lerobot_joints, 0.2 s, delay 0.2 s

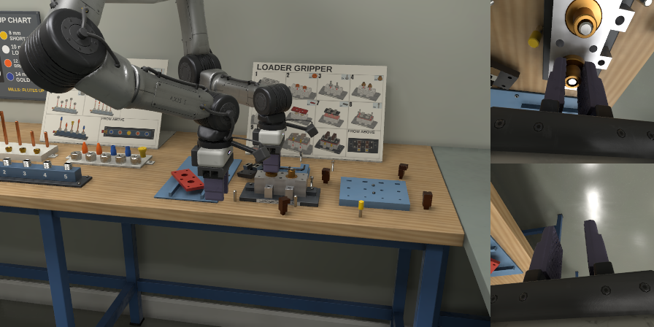R joints 6 62 -57 118 37 -68 57, 255 -320 125, 0 0 -100, -1 -100 0, 28. L joints 4 -6 -42 85 -2 -92 41, 333 -43 81, 1 0 -100, -1 -100 0, 17. Torso joints 603. Base. Camera 500 -1310 573, -17 92 -36, 98 18 0
{"right_j1.pos": 5.5, "right_j2.pos": 61.8, "right_j3.pos": -57.0, "right_j4.pos": 118.5, "right_j5.pos": 37.3, "right_j6.pos": -67.9, "right_j7.pos": 56.6, "right_grip.pos": 30, "left_j1.pos": 4.1, "left_j2.pos": -5.7, "left_j3.pos": -41.8, "left_j4.pos": 85.4, "left_j5.pos": -1.5, "left_j6.pos": -91.9, "left_j7.pos": 41.4, "left_grip.pos": 18, "t1.pos": 602.7, "forward.pos": 0.0, "left.pos": 0.0, "turn_left.pos": 0.0}

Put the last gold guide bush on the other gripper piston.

{"right_j1.pos": 5.4, "right_j2.pos": 61.9, "right_j3.pos": -57.1, "right_j4.pos": 118.5, "right_j5.pos": 37.2, "right_j6.pos": -67.9, "right_j7.pos": 56.7, "right_grip.pos": 30, "left_j1.pos": 3.9, "left_j2.pos": -5.8, "left_j3.pos": -41.9, "left_j4.pos": 84.9, "left_j5.pos": -1.7, "left_j6.pos": -91.8, "left_j7.pos": 41.5, "left_grip.pos": 0, "t1.pos": 602.9, "forward.pos": 0.0, "left.pos": 0.0, "turn_left.pos": 0.0}
